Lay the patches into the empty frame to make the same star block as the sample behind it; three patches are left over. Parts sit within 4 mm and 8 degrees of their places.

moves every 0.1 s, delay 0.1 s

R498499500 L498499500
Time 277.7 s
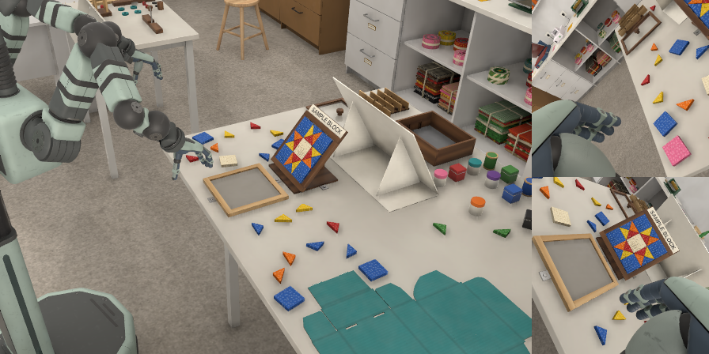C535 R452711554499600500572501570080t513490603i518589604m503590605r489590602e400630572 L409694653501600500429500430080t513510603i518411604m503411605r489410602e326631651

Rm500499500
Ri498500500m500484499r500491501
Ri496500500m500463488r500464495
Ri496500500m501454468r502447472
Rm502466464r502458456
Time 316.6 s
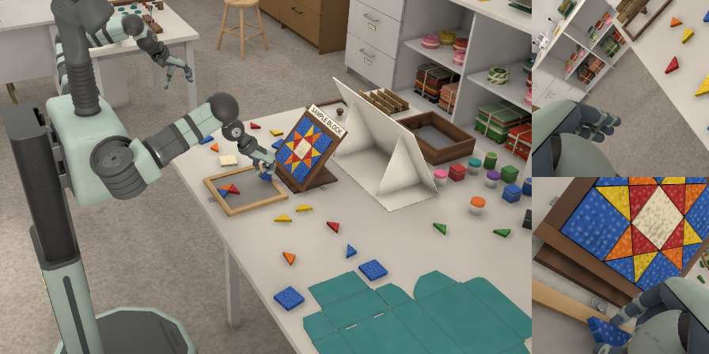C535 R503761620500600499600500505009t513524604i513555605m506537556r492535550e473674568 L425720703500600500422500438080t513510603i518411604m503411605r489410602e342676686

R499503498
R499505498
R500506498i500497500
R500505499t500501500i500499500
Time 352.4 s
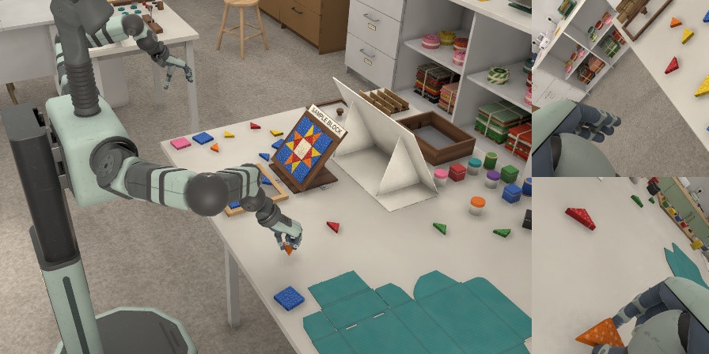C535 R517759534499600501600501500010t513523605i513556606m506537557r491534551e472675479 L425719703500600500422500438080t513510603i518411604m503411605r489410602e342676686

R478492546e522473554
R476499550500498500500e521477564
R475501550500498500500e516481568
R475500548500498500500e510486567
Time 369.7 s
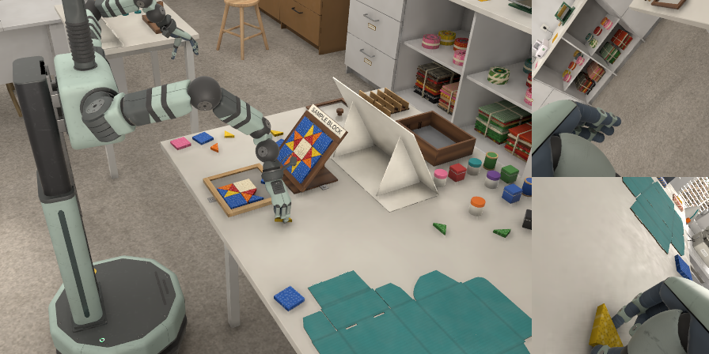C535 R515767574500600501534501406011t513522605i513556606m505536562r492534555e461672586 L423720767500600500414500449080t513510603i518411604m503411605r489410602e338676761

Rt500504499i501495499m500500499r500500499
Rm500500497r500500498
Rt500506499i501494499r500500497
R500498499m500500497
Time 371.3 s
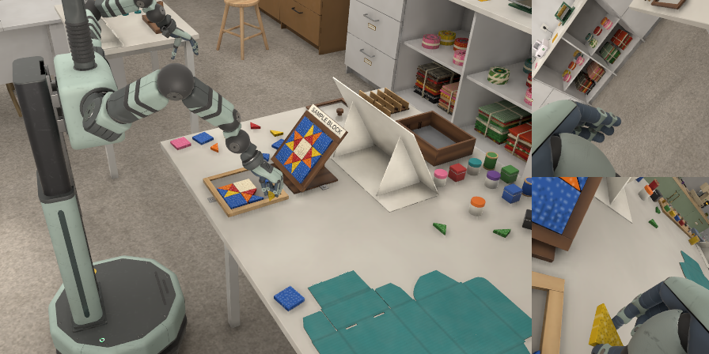C535 R506755587499600501598501483010t513523605i513555606m506537558r492535551e446653565 L423720767500600500414500449080t513510603i518411604m503411605r489410602e338676761

R489500514500465500500t501506498i501493498m500500499
R489500515500464500500t501507498m500500499r500500499
R489500516500464500500
R488500516500465500500
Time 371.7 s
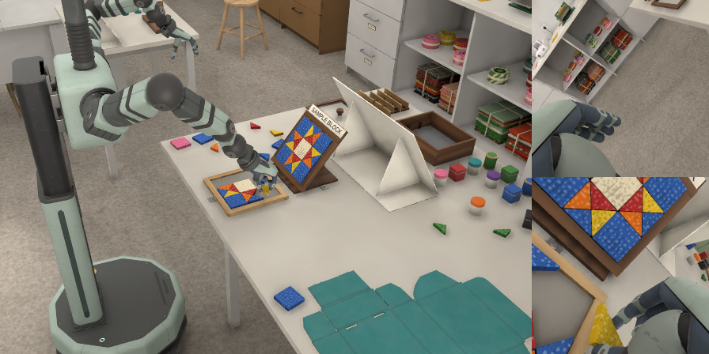C535 R502755593498600501594501534009t513523604i513554605m506537557r492535550e441655555 L423720767500600500414500449080t513510603i518411604m503411605r489410602e338676761

R488504516500466500500
R488509516500469500500
R492515510500479500500
R497517503500491500500
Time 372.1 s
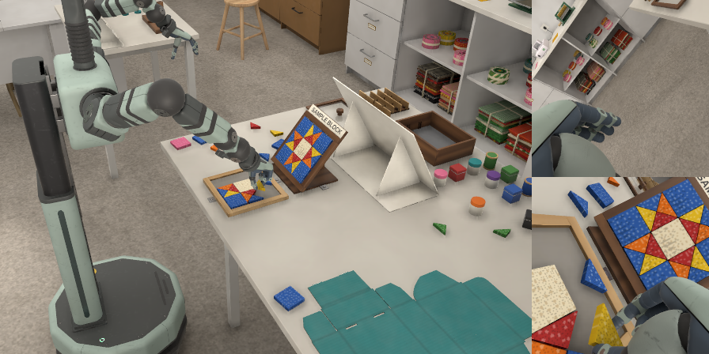C535 R497758600498600500568501573009t513523604i513554605m506537557r492535550e442658553 L423720767500600500414500449080t513510603i518411604m503411605r489410602e338676761

R499512499
R499504499501500500500
hold
R499499499500500500500
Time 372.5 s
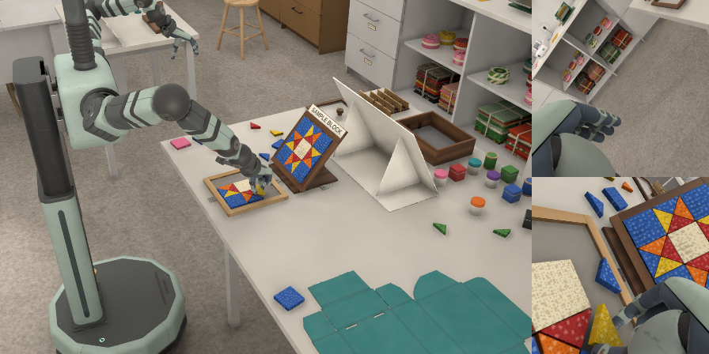C535 R497762601498600501565500576009t513523604i513554605m506537557r492535550e444661553 L423720767500600500414500449080t513510603i518411604m503411605r489410602e338676761

hold
R499500499e501502499
R499502499499500501500e501503499
R499503498e503503502
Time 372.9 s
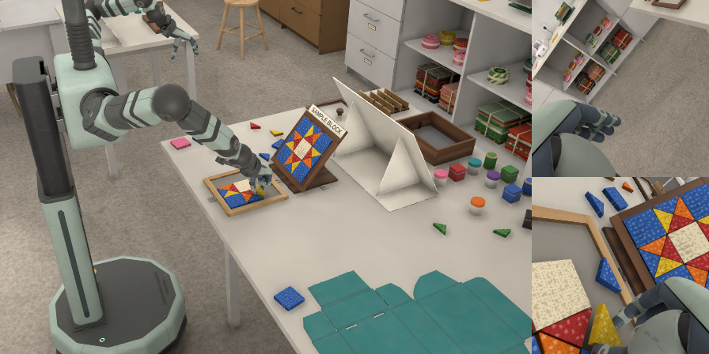C535 R497762600498600500565501576009t513523604i513554605m506537557r492535550e444662553 L423720767500600500414500449080t513510603i518411604m503411605r489410602e338676761

R499503499t500505499i501495499m500500499e503503502
R498502499t500502500i500498500m500500499
Rt500499500i500501500m500500501
Rm500500501
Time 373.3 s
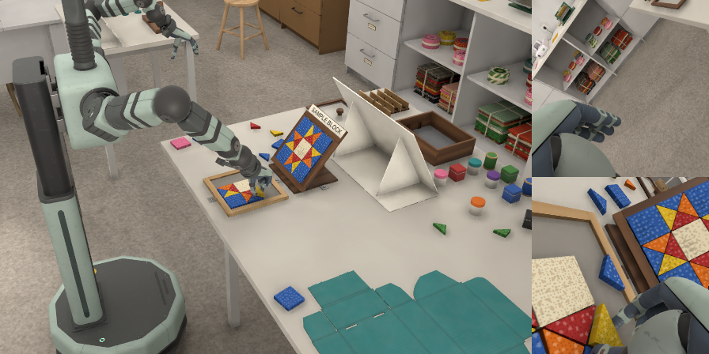C535 R497763600497600500565502576010t513523605i513556606m506537556r492535550e445662553 L423720767500600500414500449080t513510603i518411604m503411605r489410602e338676761

R498501499t500499500
Rt500498500i500501500
Rt500496500i500503500
R499501499t500491500i500507500m500500502r500500502
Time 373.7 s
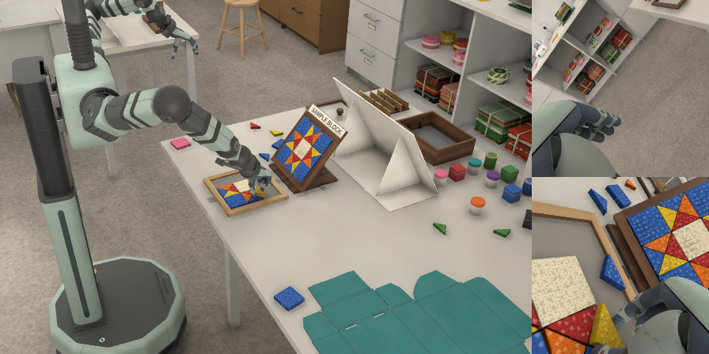C535 R496763600497600500565502576012t513522604i513557606m506537557r492535550e445662553 L423720767500600500414500449080t513510603i518411604m503411605r489410602e338676761

Rt500490500m500500503r500499504
Rt500491500i500503500m500500504r500499504
R499499499t500493500r500500503
R499490499m500500502r500500502
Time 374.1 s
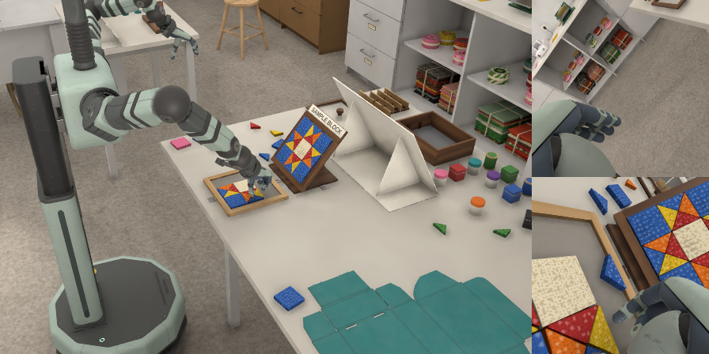C535 R496763600497600500565502576024t513513604i513563606m506536561r492534554e445662553 L423720767500600500414500449080t513510603i518411604m503411605r489410602e338676761

R498479501t500499501
R490477514500498499500t500503501
R481483528500497499500t500503500i500501500
R478490539500496500500t500503500
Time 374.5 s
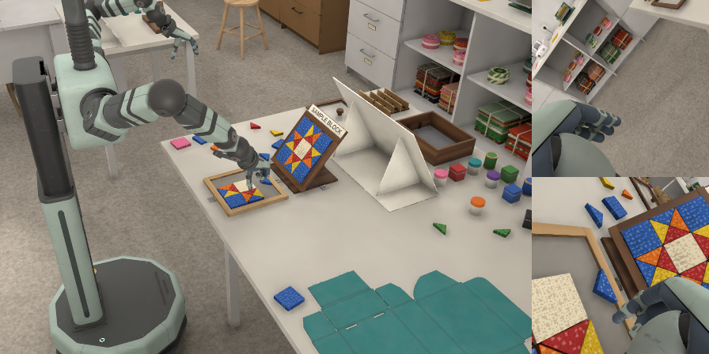C535 R493756606498600500563501577024t513513605i513563606m506536562r492534555e442656554 L423719767500600500414500449080t513510603i518411604m503411605r489410602e338676761

R479495545500496500500
R484499548500495500500m499500501
R490500549500495500500
R498499550501495500500
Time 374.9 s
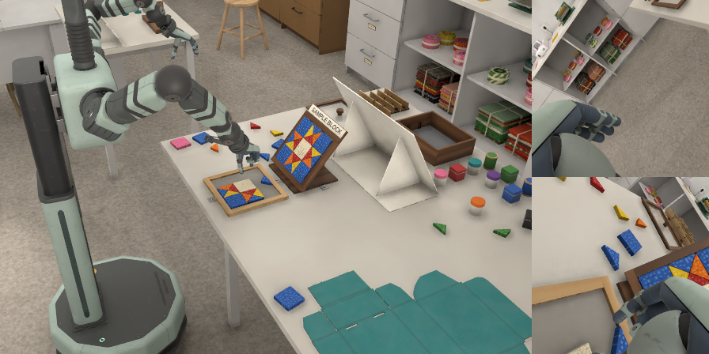C535 R487755623498600499559502581022t513515605i513564606m505536562r492534555e445653563 L423720767500600500414500449080t513510603i518411604m503411605r489410602e338676761

R506498550501495499500
R514498548501495499500
R519499544501495500500
R522499536501496500500
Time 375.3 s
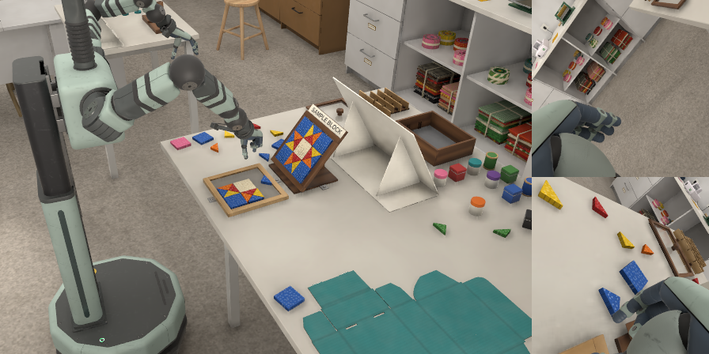C535 R492754646498600499552501586022t513515605i513564606m505536562r492534555e453655584 L423720767500600500414500449080t513510603i518411604m503411605r489410602e338676761

R522499529500497499500
R518498522500497499500
R513499515
R506499507
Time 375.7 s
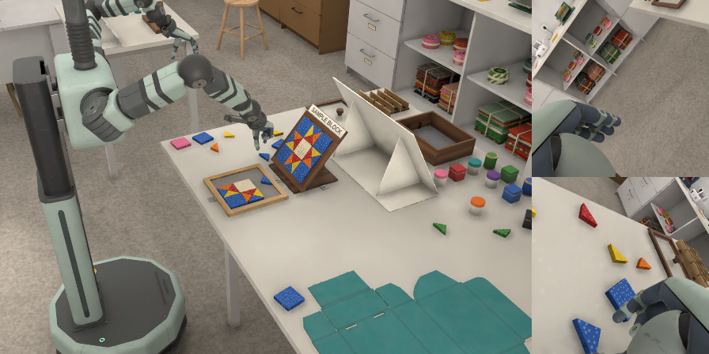C535 R500754656499600499548501588022t513515605i513564606m505536562r492534555e455658592 L423720767500600500414500449080t513510603i518411604m503411605r489410602e338676761

R502499501
hold
hold
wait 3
R500500498
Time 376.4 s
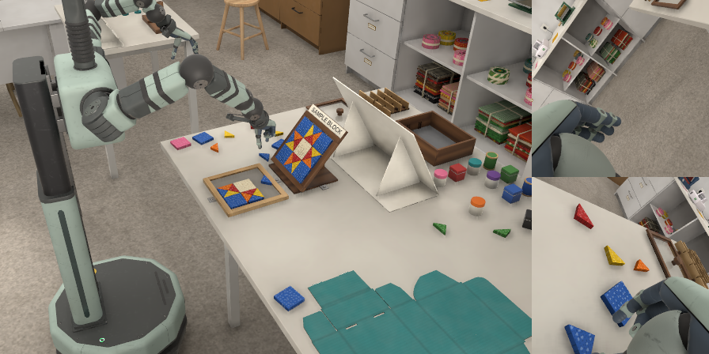C535 R501754658499600499548501588022t513515605i513564606m505536562r492534555e456660594 L423720767500600500414500449080t513510603i518411604m503411605r489410602e338676761

hold
hold
hold
R500508500e505510500
R501516502501500500500
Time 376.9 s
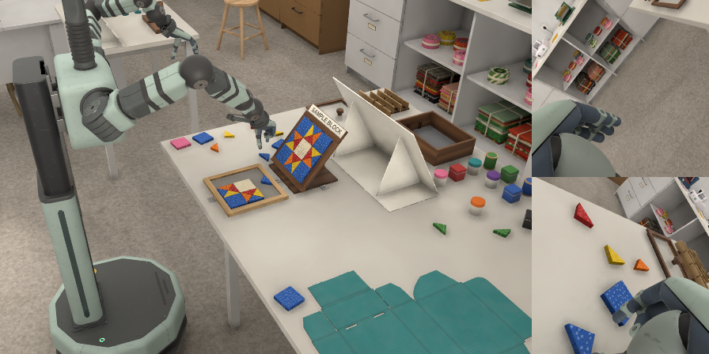C535 R501754657499600499548501588022t513515605i513564606m505536562r492534555e456660594 L423720767500600500414500449080t513510603i518411604m503411605r489410602e338676761

R502522503
R502524502t500503500i500497500
R501521501t500506500i500494500
R500516500t500509500i500491500
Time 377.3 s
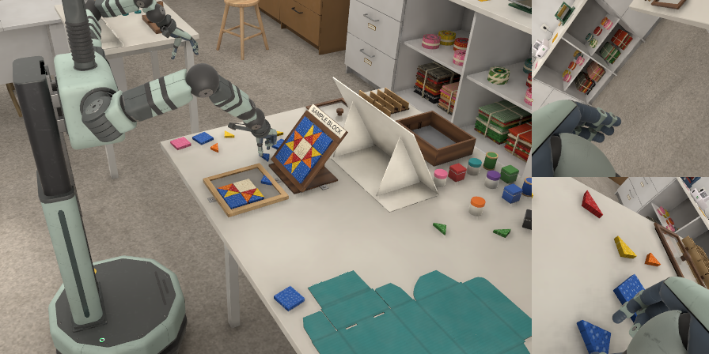C535 R502764659499600500548501588020t513516605i513562606m505536562r492534555e459667596 L423720767500600500414500449080t513510603i518411604m503411605r489410602e338676761

R499509499t500506500i500494500
Rt500505500i500493500
Rt500501499i500497499
R499500499t500504498i500495498m500500498r500500499
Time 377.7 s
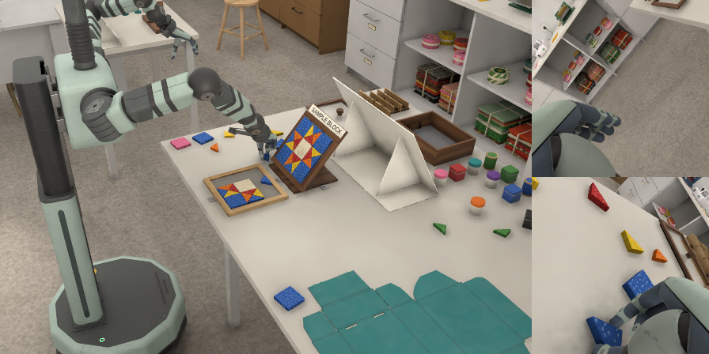C535 R502767659499600500548500588010t513523605i513555606m505536562r492534555e460670597 L423720767500600500414500449080t513510603i518411604m503411605r489410602e338676761

Rm501500497r500500498
Rt500506499i500495499r500500497
Rm500500497
Rr500501498
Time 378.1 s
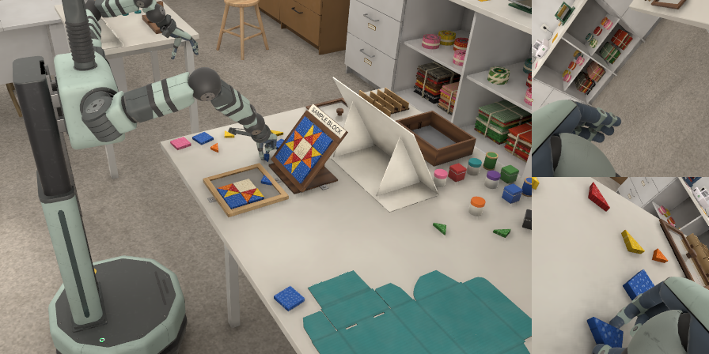C535 R502768659499600500548501588009t513523604i513554605m506536560r492534553e460670597 L423720767500600500414500449080t513510603i518411604m503411605r489410602e338676761

R499493498i501495499
R499482498500502500500
R497473495500509500500
R492469490500518500500
